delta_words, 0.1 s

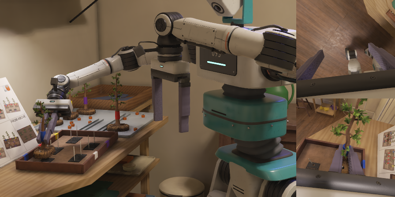R -364 464 1604, -13 57 -81, -99 0 16, 14. L 52 328 1277, 0 100 0, -45 0 89, 128. Base. Camera 559, 0 20 98, 100 2 0

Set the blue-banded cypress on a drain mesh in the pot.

R right 1 down 16 away 1 tipaway 0 close 5 L right 0 B500500500
